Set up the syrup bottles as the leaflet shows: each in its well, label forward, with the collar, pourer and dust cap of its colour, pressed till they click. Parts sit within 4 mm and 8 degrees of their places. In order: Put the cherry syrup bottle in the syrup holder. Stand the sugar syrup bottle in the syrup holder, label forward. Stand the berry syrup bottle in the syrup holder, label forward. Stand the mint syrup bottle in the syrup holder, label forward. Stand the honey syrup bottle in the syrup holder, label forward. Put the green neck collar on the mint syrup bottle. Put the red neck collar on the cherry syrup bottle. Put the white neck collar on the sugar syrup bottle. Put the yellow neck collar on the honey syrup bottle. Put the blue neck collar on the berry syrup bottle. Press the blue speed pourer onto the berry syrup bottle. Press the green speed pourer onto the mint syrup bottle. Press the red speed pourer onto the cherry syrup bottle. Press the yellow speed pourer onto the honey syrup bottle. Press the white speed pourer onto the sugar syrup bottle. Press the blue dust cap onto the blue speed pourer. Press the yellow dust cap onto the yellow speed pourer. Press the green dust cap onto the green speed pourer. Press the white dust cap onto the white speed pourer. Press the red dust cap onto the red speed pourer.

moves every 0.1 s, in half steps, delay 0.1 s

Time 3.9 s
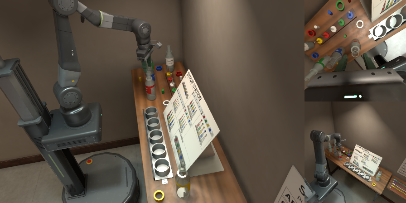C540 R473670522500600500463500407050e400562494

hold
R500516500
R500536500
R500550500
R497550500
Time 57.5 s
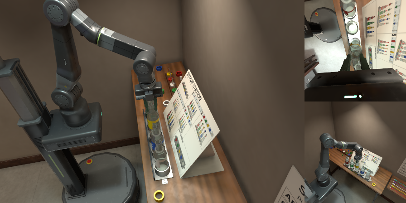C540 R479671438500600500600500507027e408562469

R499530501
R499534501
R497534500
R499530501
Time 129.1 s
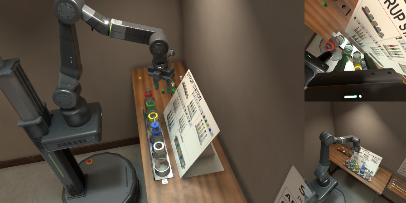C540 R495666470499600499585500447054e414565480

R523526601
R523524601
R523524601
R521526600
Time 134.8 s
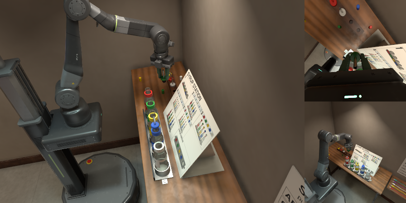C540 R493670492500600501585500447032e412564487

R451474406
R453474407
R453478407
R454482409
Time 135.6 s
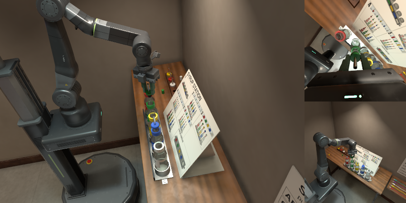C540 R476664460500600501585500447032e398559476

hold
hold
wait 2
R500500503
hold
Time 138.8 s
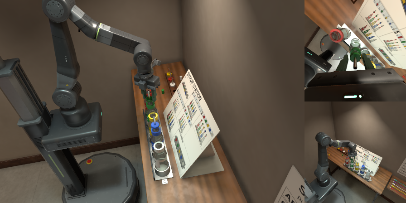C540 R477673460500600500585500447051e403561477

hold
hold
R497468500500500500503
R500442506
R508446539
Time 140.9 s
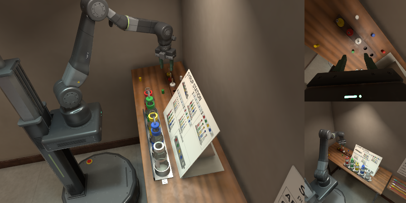C540 R501685543500600499585500447054e428579513

R522556577
R516560553
R507554529
R502532509
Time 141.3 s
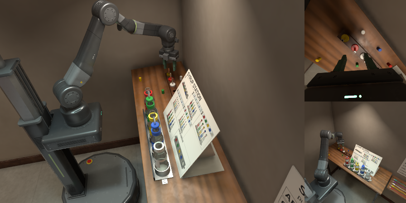C540 R505699556500600499585500447054e435589523

R497510500
R497498497
hold
hold
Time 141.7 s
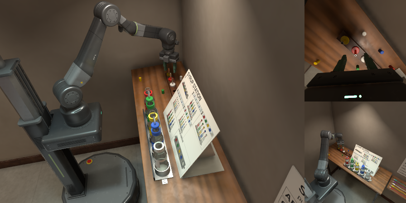C540 R505699556500600500585500447054e435589523

hold
R499498496
hold
hold
R497498497
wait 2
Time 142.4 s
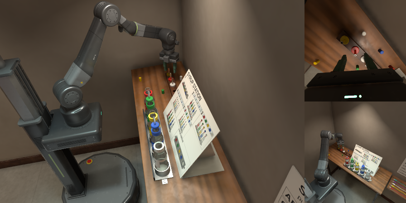C540 R505699556500600500585500447054e435589523

R499518499
R499540499
R499556499
R497558497
R497550497
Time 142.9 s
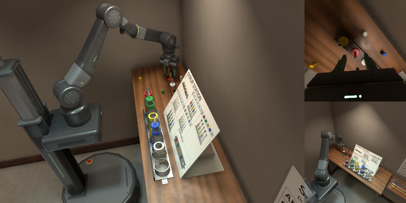C540 R505710556500600500585500447054e438594526

R497536497
R499518499
hold
hold
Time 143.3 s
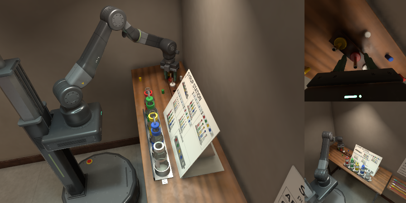C540 R505715556500600500585500447054e440596527

R499496499501500499460
R499498499500500500460
R497498497500500500460
hold
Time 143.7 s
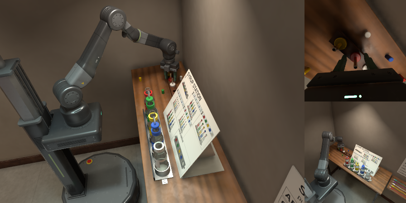C540 R505715556500600500585500447033e440596527

R499498499500500500467
hold
R499498499
hold
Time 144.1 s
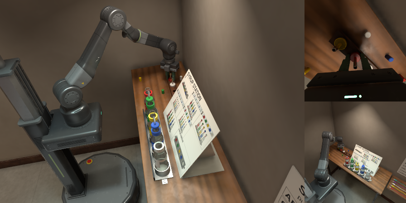C540 R505715556500600500585500447032e440596527

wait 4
R499470499
R499438496
R492414483
R486408470
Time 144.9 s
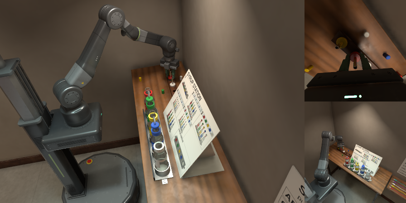C540 R505704554500600500585500447032e436591524

R478414450
R470426432
R465438421
R462446415
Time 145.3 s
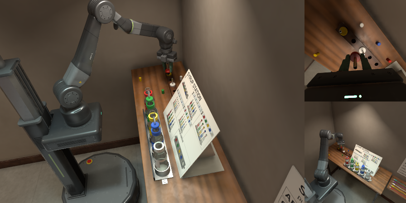C540 R499688542500600500585500447032e427578513

R461454411500500500500
R461458411
R461458411
R461458408
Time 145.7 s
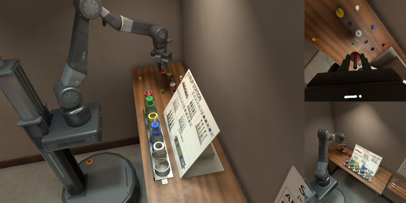C540 R492680525500600500585500447032e417569500

R461458408
R460458409
R460460409
R460460409
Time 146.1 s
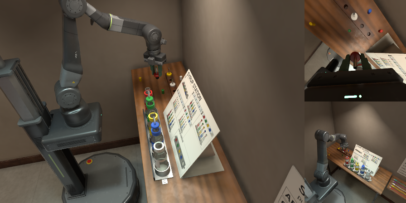C540 R484671506500600501585500447032e405562489

R460462409
R461466411
R466482425
R475496444
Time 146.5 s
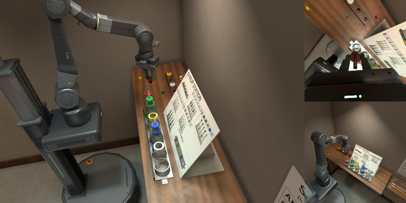C540 R476664487500600501585500447032e395559482

R487502471
hold
hold
hold
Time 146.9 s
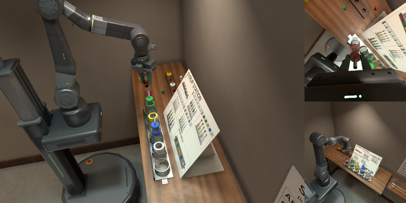C540 R473664482500600500585500447032e393559481

hold
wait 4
R499506501
R500514503
R499522501
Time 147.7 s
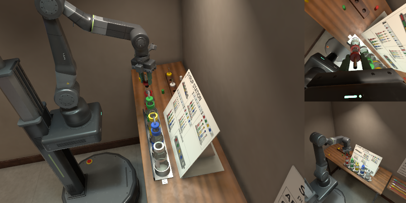C540 R474666482500600500585500447032e394559481

R497524500
R499526499
R500524500
R500522500
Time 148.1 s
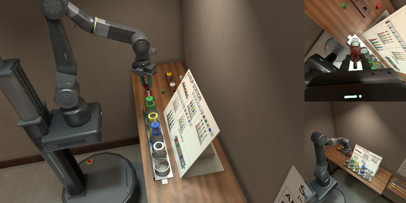C540 R474672482500600500585500447032e398559482

R497518500
R497514500
R499514501
R499514501
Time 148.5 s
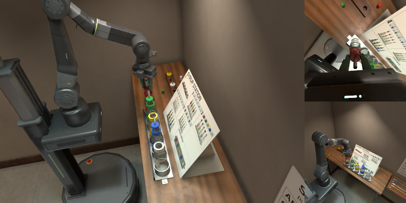C540 R473673482500600500585500447032e399560482

hold
R499506501
R499500501
R499494499
R499488499
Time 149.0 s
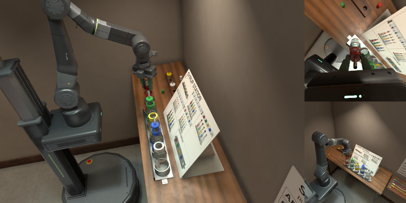C540 R473673482500600500585500447032e398560482

hold
R499492501
R499496501
hold
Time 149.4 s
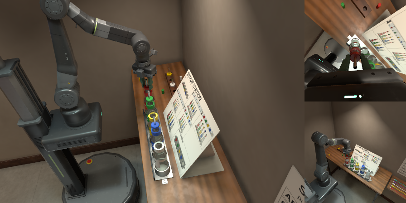C540 R473672482500600500585500447032e398560482

hold
R499504499
R499510499500500500519
hold
R499502501
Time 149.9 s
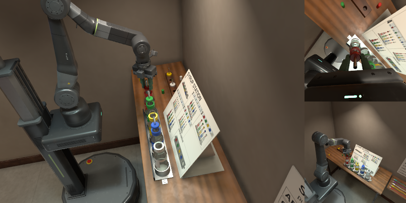C540 R474673482500600500585500447046e399560482

hold
hold
hold
R499468499500500500503
R501440507
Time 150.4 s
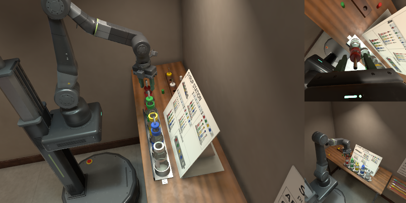C540 R474671482500600500585500447054e397559482

R510450540
R524480576
R533510598
R534528602
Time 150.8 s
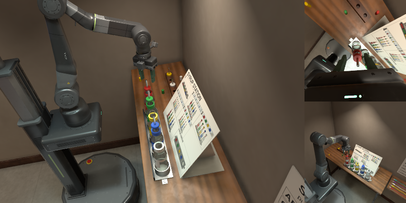C540 R478665495500600500585500447054e399560485

R533536600
R531538599
R531540599
R533540598
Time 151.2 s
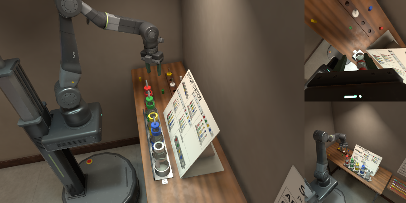C540 R484672514500600499585500447054e410565496

R531540596
R531540596
R531538599
R531538599
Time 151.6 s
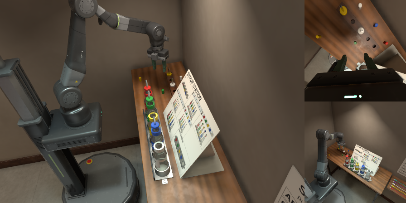C540 R491681535500600499585500447054e420573509

R531540596
R530540595
R530542595
R529544590
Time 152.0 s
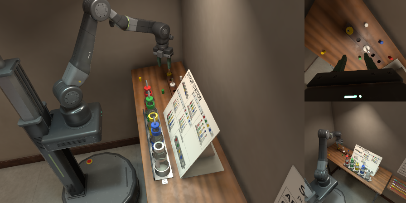C540 R499691559500600499585500447054e429584522

R523544572
R518538549
R509522524
hold
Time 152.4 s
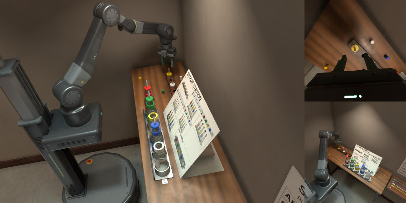C540 R503699571500600499585500447054e434594531

hold
hold
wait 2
R499498496
hold
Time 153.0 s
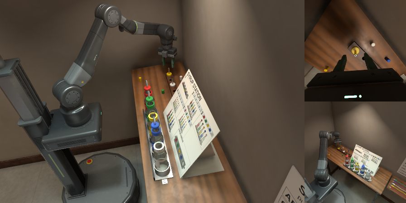C540 R503699571500600500585500447054e434593531

hold
R497498497
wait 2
R497518497
R497542497
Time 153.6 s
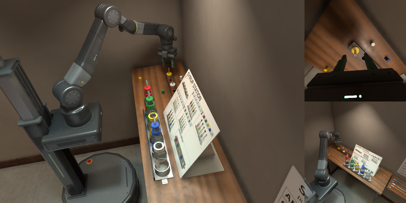C540 R503699571500600500585500447054e434594531

R497558497
R499558499
R499548499
R497534497
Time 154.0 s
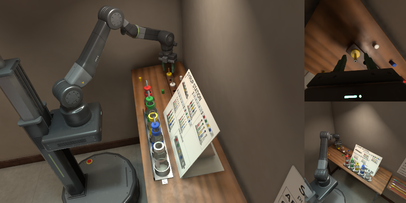C540 R503712571500600500585500447054e437599534

R497516497
hold
hold
R500498497500500500460
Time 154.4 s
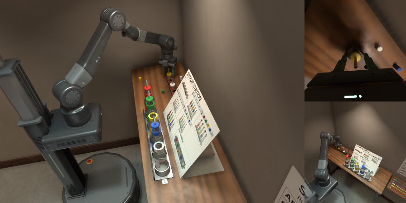C540 R503715570500600500585500447054e438600534

R500498497500500500460
R499500499500500500460
hold
R499498499500500500460
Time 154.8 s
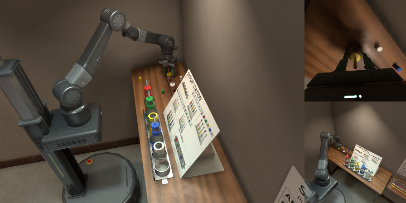C540 R503715570500600500585500447033e438601534

R499496499500500500490
R499498499501500499490
R499498499501500499490
hold
hold
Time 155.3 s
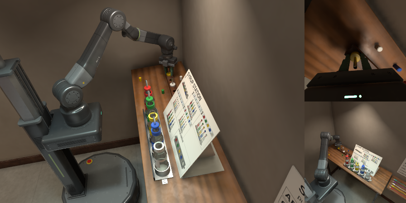C540 R503715571500600500585500447033e438600534

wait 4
R497468497
R499436496
R498410489
R498404477
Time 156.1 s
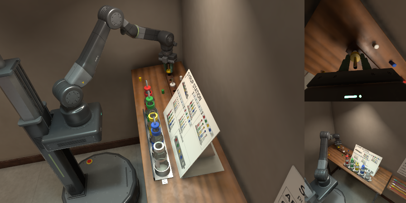C540 R503704570501600500585500447033e435595531

R499404457
R500416438
R499432419
R500448408
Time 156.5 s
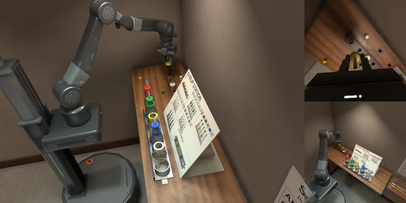C540 R503685555501600500585500447033e430584521

R500462400
R499472395
R499478392
R500480394
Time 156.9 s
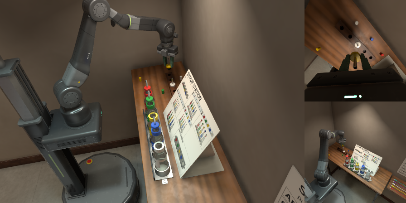C540 R503679533500600501585500447033e426576508

R500480394
R497480394
R497478394
R500478394
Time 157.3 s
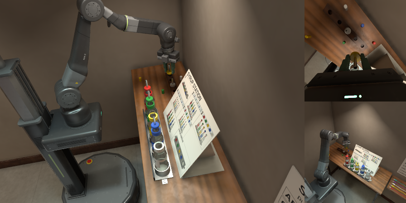C540 R504675511500600501585500447033e424571498

R500480394
R497480394
R493478395
R489478396
